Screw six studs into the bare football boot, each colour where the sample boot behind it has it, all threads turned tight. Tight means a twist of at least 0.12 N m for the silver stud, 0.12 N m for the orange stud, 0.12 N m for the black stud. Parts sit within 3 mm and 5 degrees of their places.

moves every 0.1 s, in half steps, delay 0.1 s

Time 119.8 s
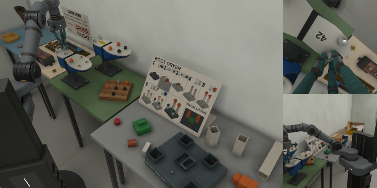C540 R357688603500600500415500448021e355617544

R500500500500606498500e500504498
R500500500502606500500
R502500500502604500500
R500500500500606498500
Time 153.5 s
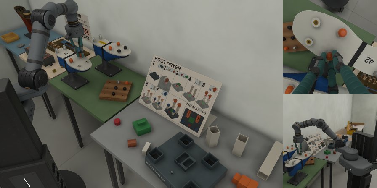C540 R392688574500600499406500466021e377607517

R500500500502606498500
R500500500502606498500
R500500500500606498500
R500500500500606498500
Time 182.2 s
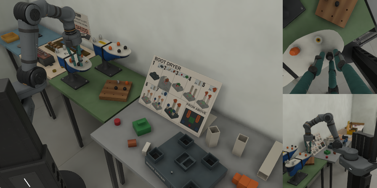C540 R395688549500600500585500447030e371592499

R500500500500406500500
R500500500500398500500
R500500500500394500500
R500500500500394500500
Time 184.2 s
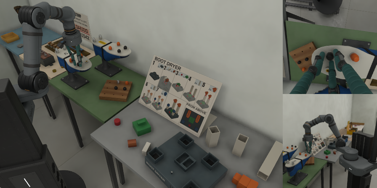C540 R395688549500600500403500477030e376595496

R500500500498392500500
R500500500498394502500
R500500500500394502500
R500500500500400500482
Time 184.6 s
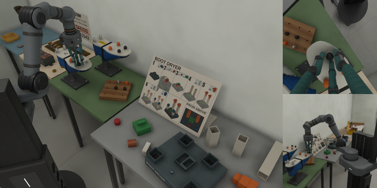C540 R394688549500600500448500414030e376595496

R500500500500434500500
R500500502500472500500
R500500500500492500500
hold
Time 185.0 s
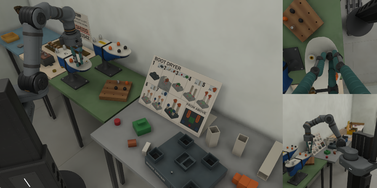C540 R394688549500600500487500401022e377595496

hold
R500500500500536500500
R500500500500572500500e504502499
R500500500500592500500
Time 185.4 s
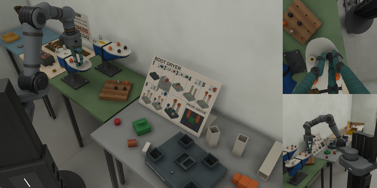C540 R394688549500600500470500405021e376595496

R500500500500600500500
R500500500500604500500
R500500500500604498500
R500500500500604498500
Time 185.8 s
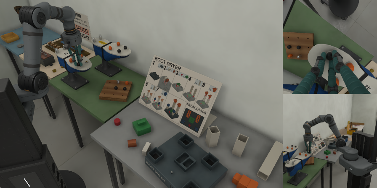C540 R394688549500600500413500451021e377595496

R500500500500604500500
R500500500500606498500
R500500500500604498500e500500498
R500500500500604498500
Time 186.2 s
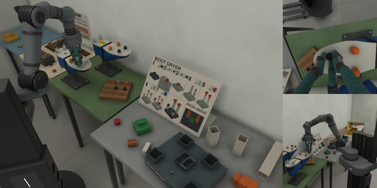C540 R394688549500600500404500527021e376594497

R500500500500604498500
R500500500500606498500
R500500500500606498500
R500500500500604498500
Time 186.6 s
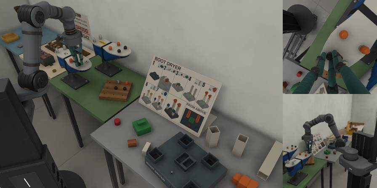C540 R394688549500600500451500587021e375594497

R500500500500606498500
R500500500500604498500
R500500500500604498500
R500500500498604498500e498500502
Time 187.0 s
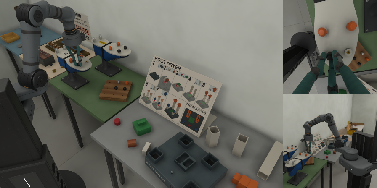C540 R395688549500600501527499596021e374593497

R500500500498606500500
R500500500500606500500
R500500500498604498500
R500500500498604498500
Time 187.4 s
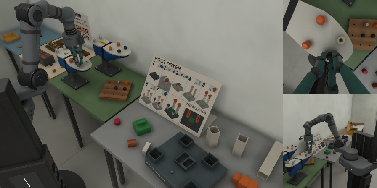C540 R395688549500600501588500548021e373593498

R500500500500602500500
R500500500500590500500
R500500500498574500500
R500500500498556500500
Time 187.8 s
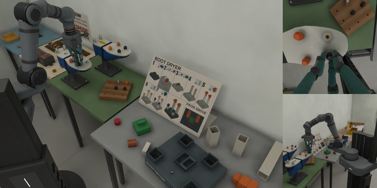C540 R395688549500600500598500481022e371592499

R500500500500538500500
R500500500500522500500
hold
hold
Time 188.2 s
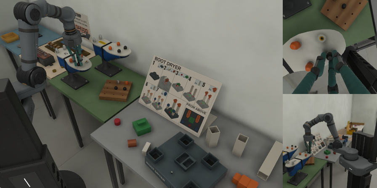C540 R395688549500600500592500460021e371592500

R500500500500502500510
R500500500500502500509
hold
hold
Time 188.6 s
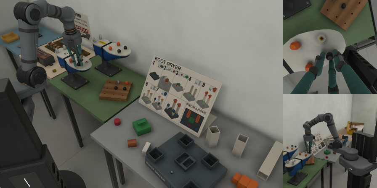C540 R395688549500600500591500459030e371592500

hold
hold
R500486500
R502470500500496500500
R510454500500478500500e505500485
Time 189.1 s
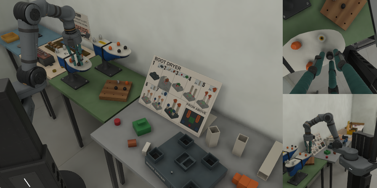C540 R395686549500600500591500459031e370592499

R524446499500456500504
R557460499500438500500
R587482499500424500500
R604504498498418500500
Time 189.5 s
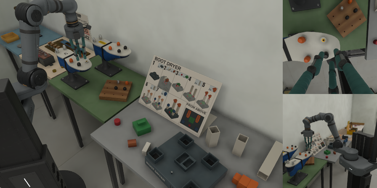C540 R403676549500600500600500494035e373592497

R604522498500418500500
R597540497500418500500
R589556499500418500500
R580570501502418500500
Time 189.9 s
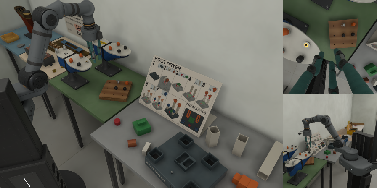C540 R424682548500600499585501553035e387599502

R573578500502418500500
R569580499502418500500
R567582499502416500500
R567584501502418500500
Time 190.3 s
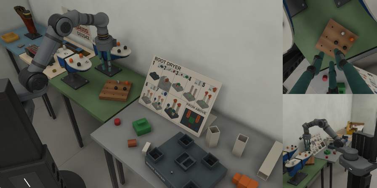C540 R440699548499600499538501592035e400610507

R567582501502418500500
R565580501502418498500e548574505
R561576500502418498500
R549566501502418500500
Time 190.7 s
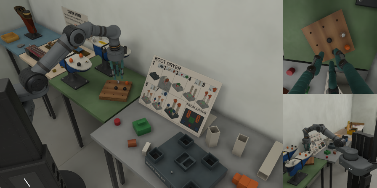C540 R454717548499600499478501598035e412625510

R537556503502420500500
R521544504502430500500
R508530500502444500500
R504514499502468498500
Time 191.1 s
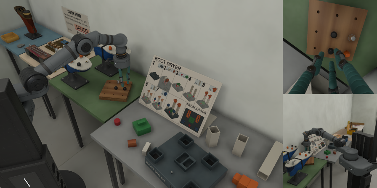C540 R461728548499600499430500571035e418638512

R502504500
hold
R498500502500500500500
hold
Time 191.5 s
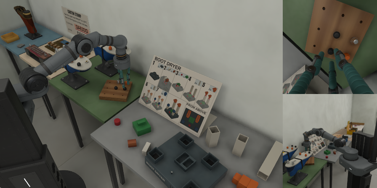C540 R461729548500600500424500565035e418639511

hold
R500510500
R498520500
R498528502
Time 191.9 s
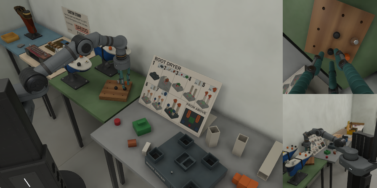C540 R461730548500600500424500565035e418639512

R499530504
R500526502
R500520500
R500516500
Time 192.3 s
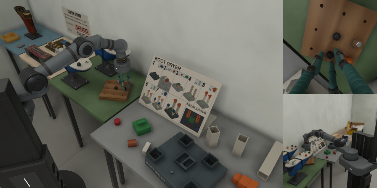C540 R461736549500600500424500565035e419642513

R500512500500500500484
hold
R500502500
hold
